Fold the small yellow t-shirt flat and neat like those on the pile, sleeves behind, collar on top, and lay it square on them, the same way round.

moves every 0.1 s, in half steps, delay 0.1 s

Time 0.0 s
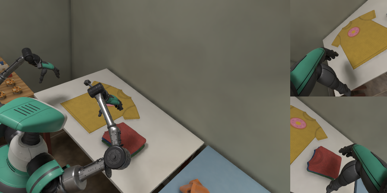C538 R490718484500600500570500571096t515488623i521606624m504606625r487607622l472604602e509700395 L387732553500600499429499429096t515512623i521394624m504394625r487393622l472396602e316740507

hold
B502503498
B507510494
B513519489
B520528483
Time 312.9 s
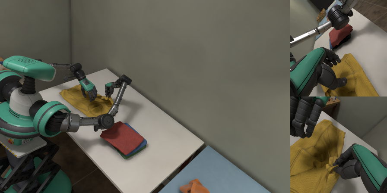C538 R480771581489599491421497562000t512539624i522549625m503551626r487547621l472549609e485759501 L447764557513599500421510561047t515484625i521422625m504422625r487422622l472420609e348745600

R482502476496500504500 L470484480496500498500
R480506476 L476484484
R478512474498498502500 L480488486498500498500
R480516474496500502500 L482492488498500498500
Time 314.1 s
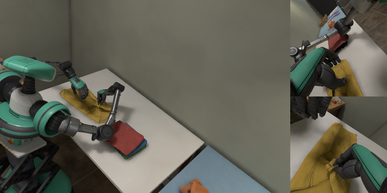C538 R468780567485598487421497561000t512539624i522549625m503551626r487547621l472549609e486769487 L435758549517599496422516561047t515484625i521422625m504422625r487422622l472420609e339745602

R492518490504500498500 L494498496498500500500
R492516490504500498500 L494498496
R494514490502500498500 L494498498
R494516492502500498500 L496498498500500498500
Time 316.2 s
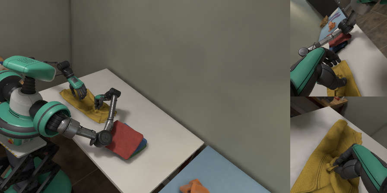C538 R465788564489599491421496561000t512539624i522549625m501551625r487548621l472550610e486773479 L433757548518598495422517560047t515484625i521422625m504422625r487422622l472420609e337745603

R492502498t503477501i500525501m501524501r500524501l500526500
R492502498502500498500t503472502i500524500m501521500r501522499l502519499
R494502498502500498500t501480501i499517499m501514500r501511498
R496500500502500498500t500494500i500507499m501505500r500505499l502506499
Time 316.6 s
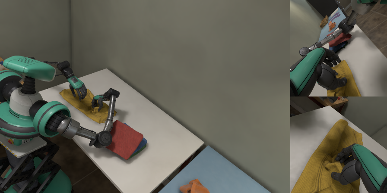C538 R463789563490599492421497561041t515518625i521574626m504575625r487575622l471576610e486773478 L433757548518598495422517560047t515484625i521422625m504422625r487422622l472420609e337745603

Rm500501500
R498496500502500500500r500501500
R498494502
R498494502
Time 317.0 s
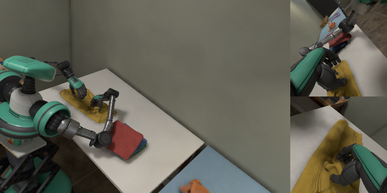C538 R463789563491599494421497561047t515516625i521578625m504578625r487578622l473580609e486773477 L433757548518598495422517560047t515484625i521422625m504422625r487422622l472420609e337745603

R498490500
R500484500
R502478504502502498500e506486504
R504470506
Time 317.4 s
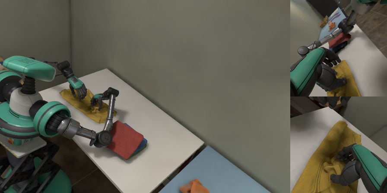C538 R463786564491599494421497561047t515516625i521578625m504578625r487578622l473580609e486773478 L433757548518598495422517560047t515484625i521422625m504422625r487422622l472420609e337745603

R504462506502500498500
R506458510504500498500
R508460512
R510462514502500498500
